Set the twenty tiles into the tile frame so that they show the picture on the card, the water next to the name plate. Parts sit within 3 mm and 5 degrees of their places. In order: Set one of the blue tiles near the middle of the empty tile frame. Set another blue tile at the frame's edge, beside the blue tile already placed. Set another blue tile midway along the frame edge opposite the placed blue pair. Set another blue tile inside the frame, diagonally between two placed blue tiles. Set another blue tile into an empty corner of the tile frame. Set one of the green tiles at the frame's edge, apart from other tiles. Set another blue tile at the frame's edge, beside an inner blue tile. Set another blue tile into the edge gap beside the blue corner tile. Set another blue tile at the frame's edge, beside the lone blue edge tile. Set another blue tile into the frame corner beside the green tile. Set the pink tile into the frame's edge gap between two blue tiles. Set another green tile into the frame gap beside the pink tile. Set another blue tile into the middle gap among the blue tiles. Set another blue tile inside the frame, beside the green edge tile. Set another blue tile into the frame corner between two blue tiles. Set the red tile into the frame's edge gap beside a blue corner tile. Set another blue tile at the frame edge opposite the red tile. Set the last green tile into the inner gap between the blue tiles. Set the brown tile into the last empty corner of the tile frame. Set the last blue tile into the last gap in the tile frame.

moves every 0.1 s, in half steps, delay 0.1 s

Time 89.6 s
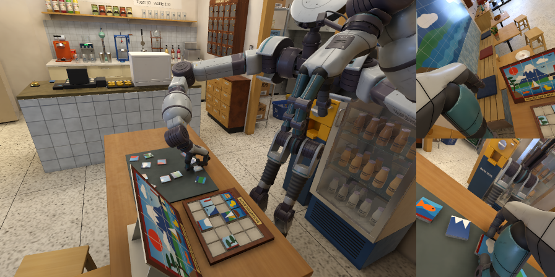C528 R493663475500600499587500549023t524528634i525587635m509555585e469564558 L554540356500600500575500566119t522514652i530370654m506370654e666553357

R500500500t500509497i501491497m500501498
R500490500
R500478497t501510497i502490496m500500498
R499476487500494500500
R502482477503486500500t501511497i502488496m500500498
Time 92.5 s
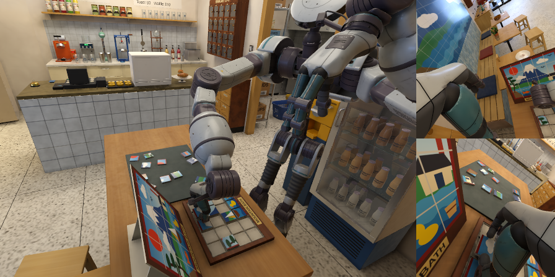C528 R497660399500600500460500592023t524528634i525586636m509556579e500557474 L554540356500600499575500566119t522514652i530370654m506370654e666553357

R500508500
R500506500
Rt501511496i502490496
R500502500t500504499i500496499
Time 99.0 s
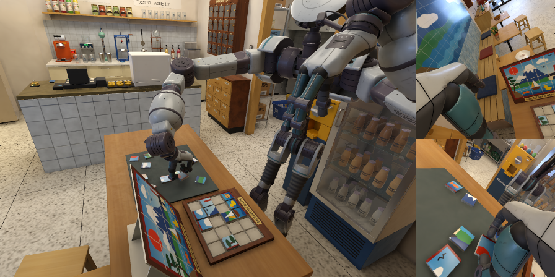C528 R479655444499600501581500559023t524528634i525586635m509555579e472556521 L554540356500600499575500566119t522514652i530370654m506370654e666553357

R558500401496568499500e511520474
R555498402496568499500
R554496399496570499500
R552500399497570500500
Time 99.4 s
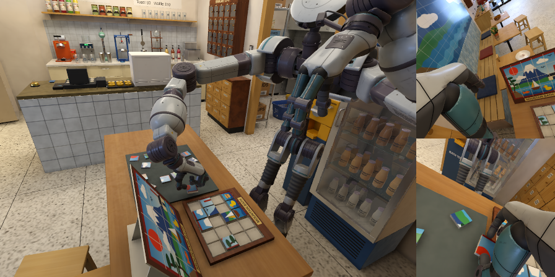C528 R493655420499600501600500506023t524528634i525586635m509555579e475560515 L554540356500600499575500566119t522514652i530370654m506370654e666553357

R548500397497568500500
R545498395496568499500
R543500394496570499500
R542500392496570502500
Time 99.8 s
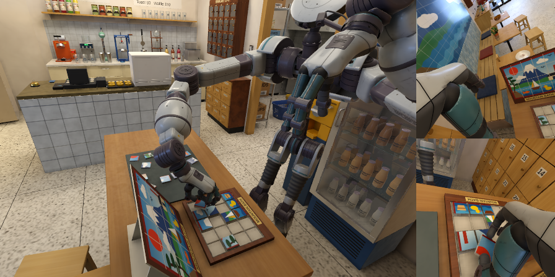C528 R503654398500600502590501456023t524528634i525586635m509555579e478561508 L554540356500600499575500566119t522514652i530370654m506370654e666553357

R539502393496570502500e516474453
R536506393496566502500
R532510400496562502500
R524516417496552502500
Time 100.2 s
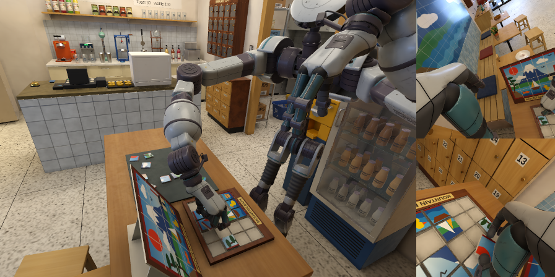C528 R510656375501600502559502419023t524528634i525586635m509555579e484555494 L554540356500600499575500566119t522514652i530370654m506370654e666553357

R516516436495540504500
R510512458496526502500
R505506479496514502500
R499502492496506502500
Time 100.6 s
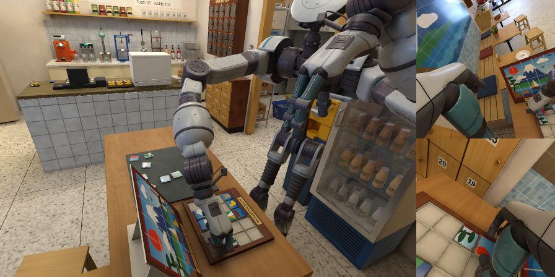C528 R513658365500600501541501409023t524528634i525586635m509555579e489550486 L555540356500600500575500566119t522514652i530370654m506370654e666553357

hold
hold
hold
R501508498
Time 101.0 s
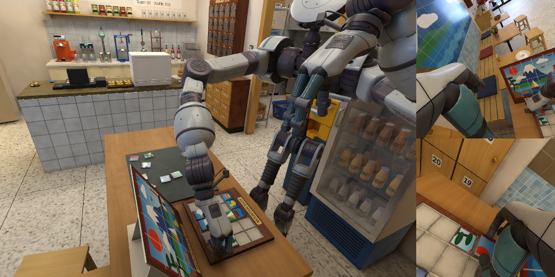C528 R513658365500600500540500408023t524528634i525586635m509555579e489550486 L554540356500600499575500566119t522514652i530370654m506370654e666553357

R502514501500502500500
R502514501
R498506499
R500506500
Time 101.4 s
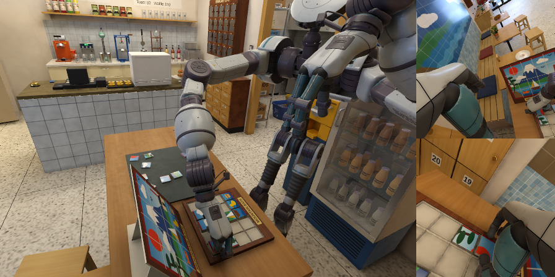C528 R513661365500600500539500408023t524528634i525586635m509555579e489551485 L554540356500600500575500566119t522514652i530370654m506370654e666553357

R502508501
R500506500
R500504500t500511496i501490497m500501500
R500504500t500504499i500497499
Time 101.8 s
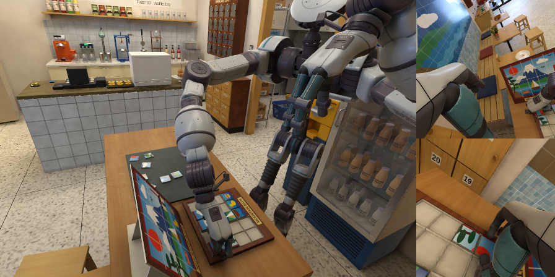C528 R513662365500600500539500408023t524528634i525586635m509555579e490552485 L555540356500600499575500566119t522514652i530370654m506370654e666553357

R500504500t500499500i500501500m500499500
Rm500499500
Rt500498500i500501500
Rt500498500i500502500
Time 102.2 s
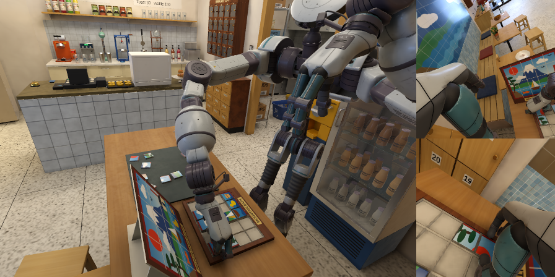C528 R513662365500600500539500408024t524527634i525587635m509555579e490552485 L554540356500600500575500566119t522514652i530370654m506370654e666553357

Rt500496500i499504500
Ri499505500
Rt500498500m500500503
R500498500i499503500
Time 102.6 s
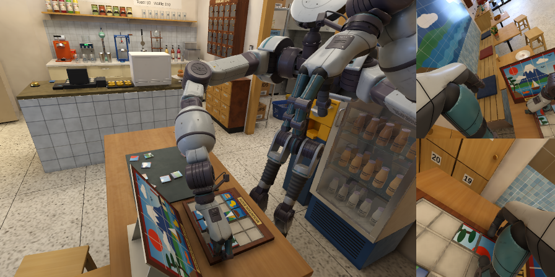C528 R513662365500600500539500408030t524523634i525592635m509555580e490552485 L554540356500600499575500566119t522514652i530370654m506370654e666553357

R500490500i500501500m500500503
R499482502m500500503
R497480510500498500500t500501499i500499500m500499507
R494482525500496500500m500500507
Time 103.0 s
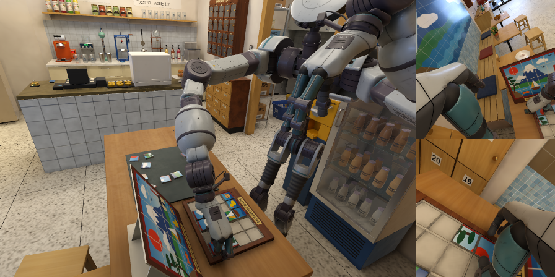C528 R513660365500600500539500408030t524523634i524593635m509554583e489550486 L554540356500600500575500566119t522514652i530370654m506370654e666553357

R490482549500492500500m500500507
R483480569500488500500
R474484592501484498500m500500503
R465490608501480498500
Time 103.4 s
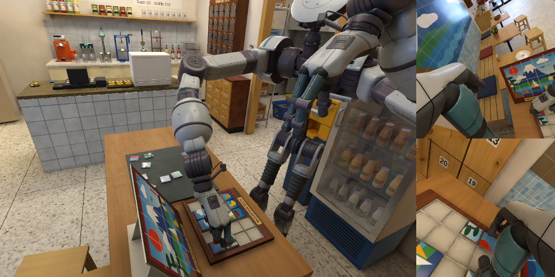C528 R511656377499600499546500411029t524524633i524592635m509554591e481546498 L555540356500600500575500566119t522514652i530370654m506370654e666553357

R455496613501478498500
R446498611501478498500
R438498605502478497500
R430498600502476497500
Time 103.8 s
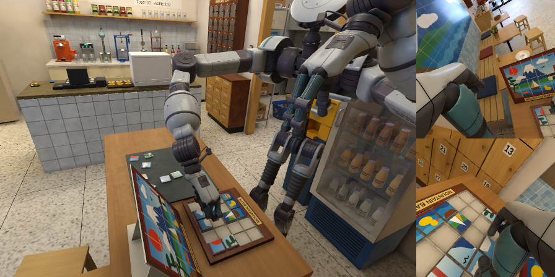C528 R499655403499600499561500420029t524524633i524592635m509554593e471549521 L554540356500600500575500566119t522514652i530370654m506370654e666553357

R420500593502476497500
R411500584501476498500
R402502576501476498500
R398502568503476500500
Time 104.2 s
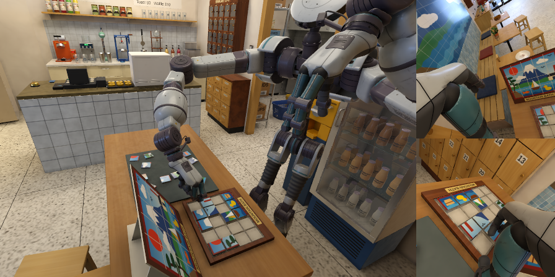C528 R480654422500600499574500433029t524524633i524592635m509554593e468555538 L554540356500600499575500566119t522514652i530370654m506370654e666553357

R392502556503476500500
R389502546503478500500
R389508539503480500500
R393512530503482500500
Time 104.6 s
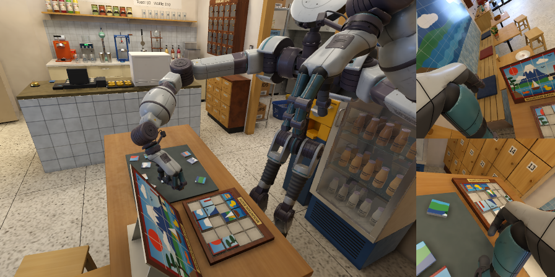C528 R460655432500600499583500444029t524524633i524592635m509554593e469559539 L554540356500600499575500566119t522514652i530370654m506370654e666553357

R413518519502484501500
R433518511502488501500
R457514506502494501500
R476508503502496501500
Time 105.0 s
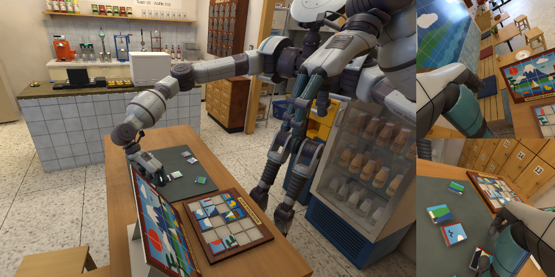C528 R442658436501600500588499453029t524524633i524592635m509554593e471563531 L554540356500600499575500566119t522514652i530370654m506370654e666553357

hold
hold
R498500499
R498500499
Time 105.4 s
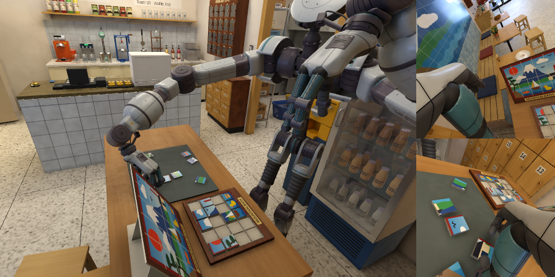C528 R441659437500600500589500454029t524524633i524592635m509554593e472564529 L554540356500600499575500566119t522514652i530370654m506370654e666553357

R500502500
R500510500
R500516500
R501518498
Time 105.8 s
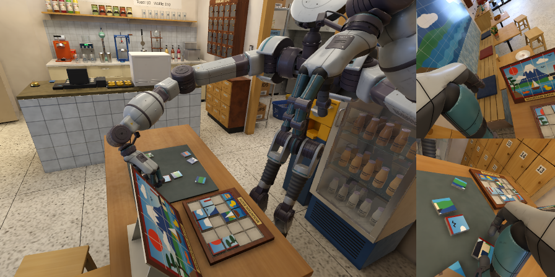C528 R441660437500600500589500454029t524524633i524592635m509554593e472565529 L554540356500600500575500566119t522514652i530370654m506370654e666553357

R501514498t500501500i500498500
R500510500t500505500i501495500
R499508502
Rt500505500i500495500
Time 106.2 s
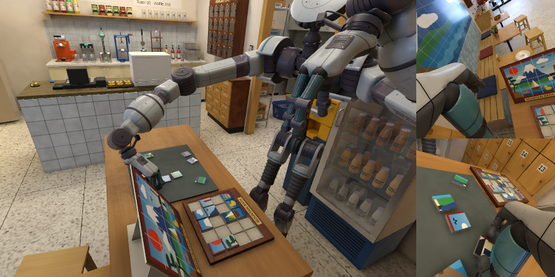C528 R441663436500600500589500454023t524527633i525588635m509554593e473566528 L554540356500600499575500566119t522514652i530370654m506370654e666553357

Ri500495500
Rt500500499i500498499
R500502500t501505498i501494497m500500497
Rt501510497i502490496m500499496
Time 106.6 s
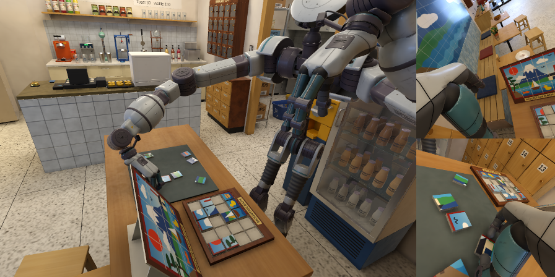C528 R441663436500600500589500454023t524528633i525587635m509554591e473566528 L554540356500600500575500566119t522514652i530370654m506370654e666553357

Rt501512497i502488496
R500498500t501513496i502487495m500500496
R500490500m500500496
R502480501i502487495m500500496
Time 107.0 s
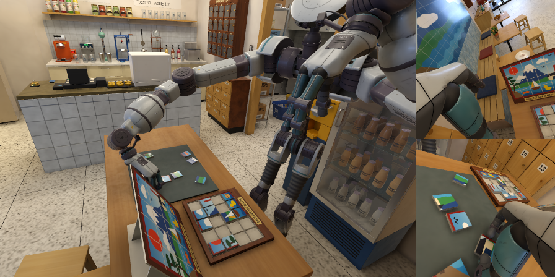C528 R441662436500600500589500454022t524528634i525587635m509554586e472566528 L554540356500600500575500566119t522514652i530370654m506370654e666553357

R508478503500494500500m500500496
R518484505500484500500
R534484507500470500500m500500496
R547480509500458500500
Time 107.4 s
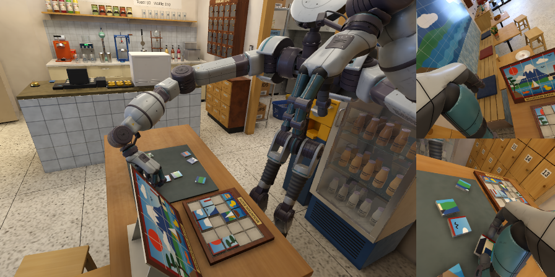C528 R445658438500600500594500465022t524528634i525587635m509554582e471563530 L554540356500600500575500566119t522514652i530370654m506370654e666553357

R562482509500444500500
R572488509501436498500m500502498e501480474
R579492507501432498500
R577494503501430498500
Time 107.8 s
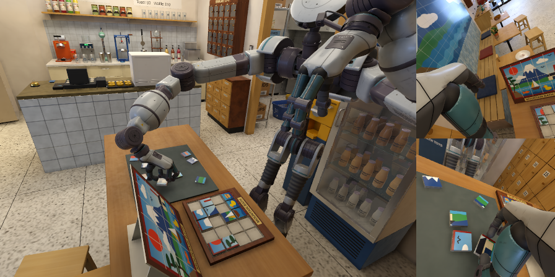C528 R460656439499600499600501509023t524528634i525587635m509555579e471559526 L554540356500600500575500566119t522514652i530370654m506370654e666553357

R576496500503428500500
R577496495503430500500
R576498490503430500500
R575500487503430500500
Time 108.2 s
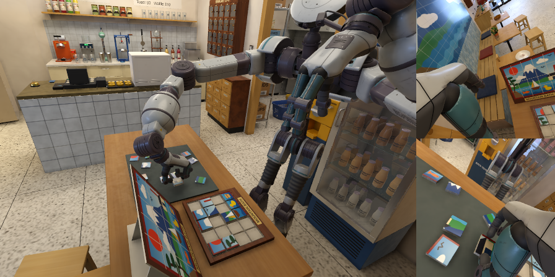C528 R478655438500600499578501563023t524528634i525587635m509556579e473557518 L554540356500600500575500566119t522514652i530370654m506370654e665553357

R573498483503430500500
R573498480503430500500e522482437
R573498476503430500500
R573500473503430500500
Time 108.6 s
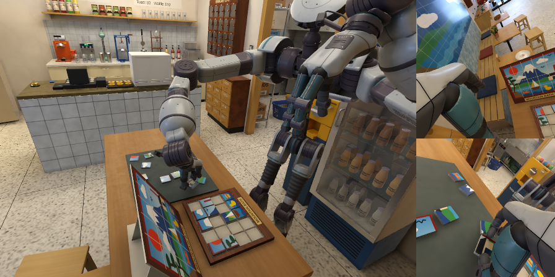C528 R494655434500600500536500593023t524528634i525587635m509556579e477553506 L554540356500600499575500566119t522514652i530370654m506370654e666553357

R571504469500430500500
R567504464500432500500
R565506463502434501500
R563512463502438501500
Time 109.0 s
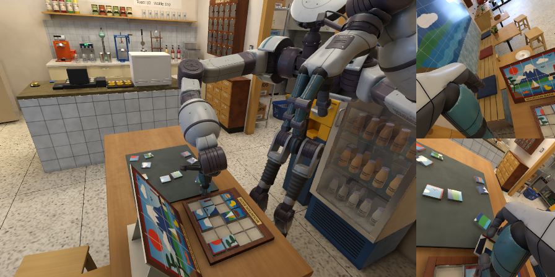C528 R506656427500600500492500600023t524528634i525587635m509556579e484552493 L554540356500600500575500566119t522514652i530370654m506370654e666553357

R551514465500450500500
R538512473500462500500
R523508485500476500500e517492476
R511504491498486499500
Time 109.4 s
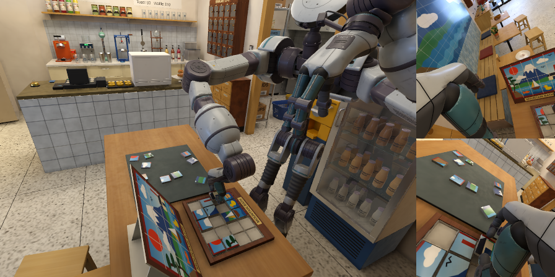C528 R515659421500600501463499593023t524528634i525587635m509556579e490551484 L555540356500600500575500566119t522514652i530370654m506370654e666553357

R503502495
hold
R500500500499500502500
R500498500
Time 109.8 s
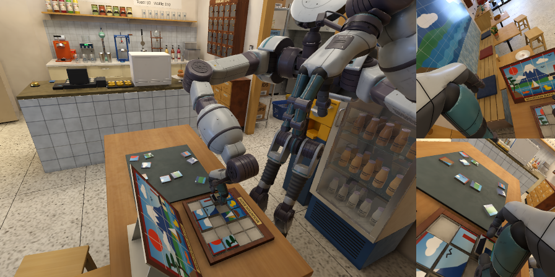C528 R515659421500600500460500592023t524528634i525587635m509556579e490551484 L554540356500600499575500566119t522514652i530370654m506370654e666553357

hold
hold
R500506500
R502512501500498500500
R502514501
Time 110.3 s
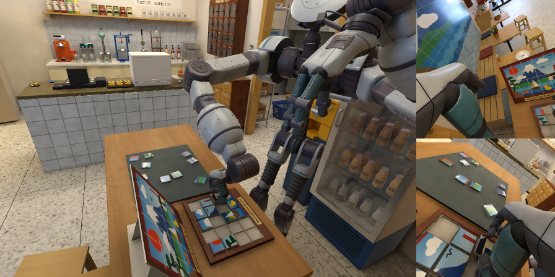C528 R516660421500600500460500592023t524528634i525587635m509556579e491551483 L554540356500600499575500566119t522514652i530370654m506370654e666553357

R501510498
R501508498
R500506500
R500506500
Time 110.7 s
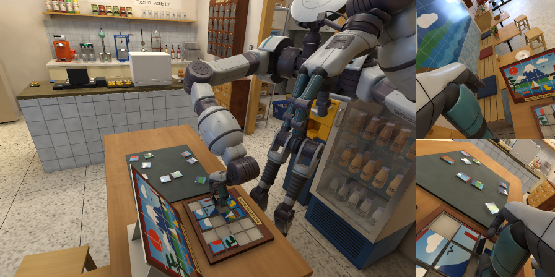C528 R516662421500600500459500591023t524528634i525587635m509556579e491553483 L554540356500600499575500566119t522514652i530370654m506370654e666553357

R500504500t500510497i502490497
R500504500t500503499i501496499
Rt500499500i500501500
R500502500
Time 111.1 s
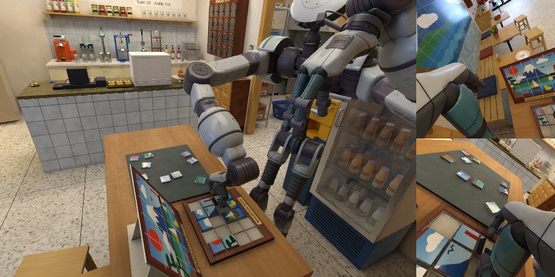C528 R516663421500600500459500591023t524528634i526587635m509556579e491553483 L554540356500600499575500566119t522514652i530370654m506370654e666553357

Rt500498500i499501500
Rt500497500i499503500m500499503
Rt500497500i499505500m500500507
Rm500500507
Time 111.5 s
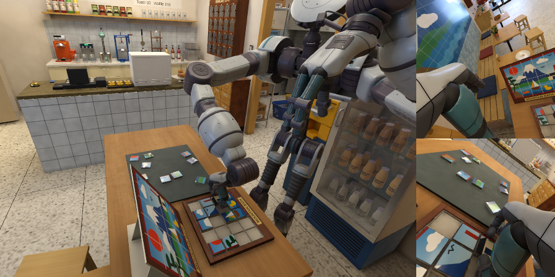C528 R516663421500600500459500591026t524525634i525589635m509555580e491553483 L554540356500600500575500566119t522514652i530370654m506370654e666553357

R500498500i500502500m500500508
R500490500m500499506
R499482502m500499505
R490480507
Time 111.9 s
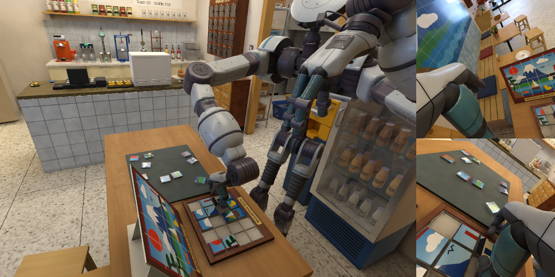C528 R516661421500600499459500591029t524524634i525592635m509554591e491552483 L554540356500600500575500566119t522514652i530370654m506370654e666553357

R478482517501498498500m499500502
R460480533501496498500
R441478549500494500500
R419484565500494500500
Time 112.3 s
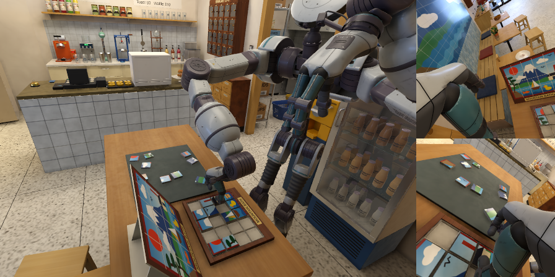C528 R510657426500600500457500590029t524524634i525592635m508554592e485547491 L555540356500600500575500566119t522514652i530370654m506370654e666553357

R406490578500492500500
R398496585500492500500e452468589
R399498583502492501500
R405504579502492501500
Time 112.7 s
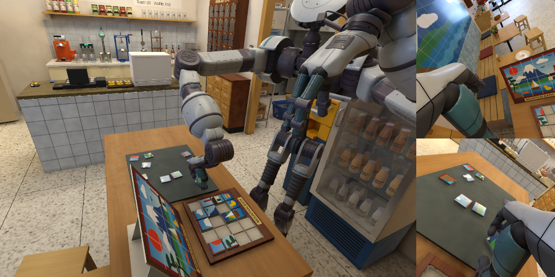C528 R489655443500600499452501588029t524524634i525592635m508554592e475541510 L554540356500600500575500566119t522514652i530370654m506370654e666554357

R411508574500492500500
R426514560500494500500
R445516547502496501500
R465514529
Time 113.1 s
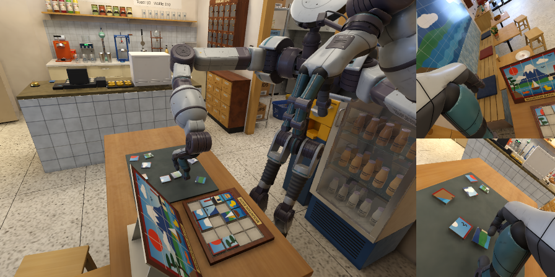C528 R472658457501600500447501585029t524524634i525592635m508554592e470540524 L554540356500600499575500566119t522514652i530370654m506370654e666554357

R481508516500498500500
hold
R499500502
hold
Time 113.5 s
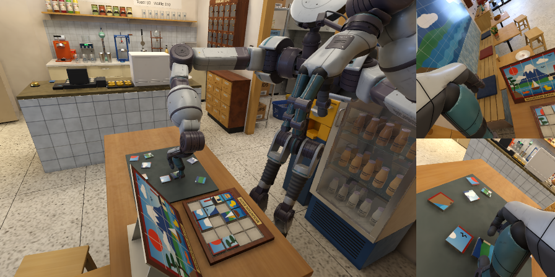C528 R468659460501600500446501584029t524524634i525592635m508554592e469540527 L555540356500600500575500566119t522514652i530370654m506370654e666553357

hold
R500510500
R500518500
R500520500
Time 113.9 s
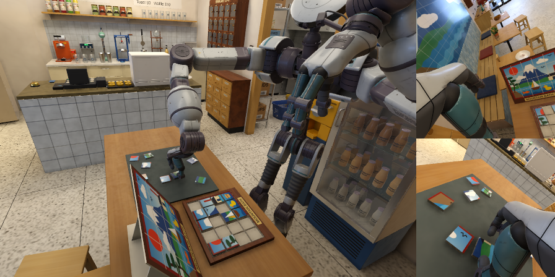C528 R468661460501600500446500584029t524524634i525592635m508554592e469541526 L554540356500600499575500566119t522514652i530370654m506370654e666553357

R498514499t500501500i500499500
R500510500t500504500i500496500
R500508500i501495500
Rt500505500i501495500
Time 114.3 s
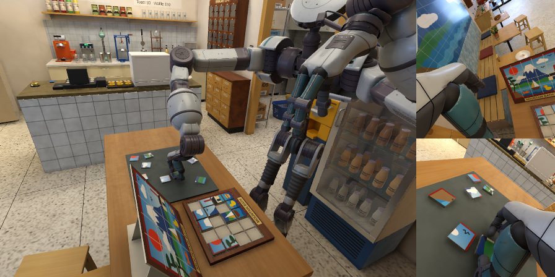C528 R468663460500600500446500584024t524527634i525589635m508554592e470543526 L554540356500600499575500566119t522514652i530370654m506370654e666553357

Rt500500499i501495500
Ri500499500
Rt500504498i500496498m501500499
Rt501509498i501493497m501500496
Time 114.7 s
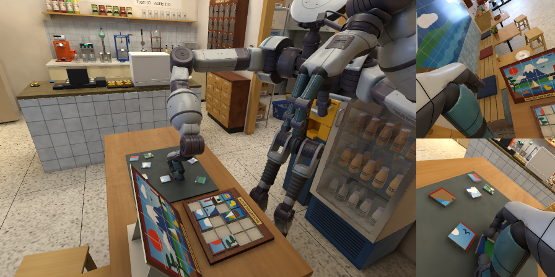C528 R468664460500600500446500584023t524527633i525586635m508554592e470543526 L554540356500600500575500566119t522514652i530370654m506370654e666553357

Rt501508498
R502498501t500509498i501491497m500500496
R500488500i501490497m500500496
R500478497t500510497m500500496e501482498
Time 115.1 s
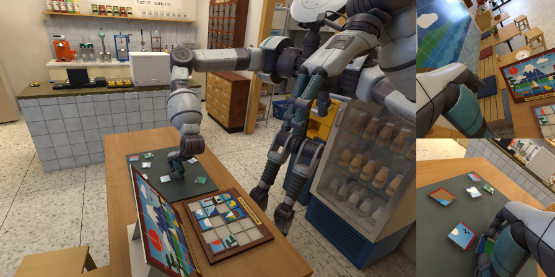C528 R468663460500600500446500584022t524528634i525587635m509554587e469542526 L554540356500600500575500566119t522514652i530370654m506370654e666554357

R506478492t501511496i502489496m500500496
R518482481500502500500
R539482466t501512496i502488496m500500497
R551478448502504501500
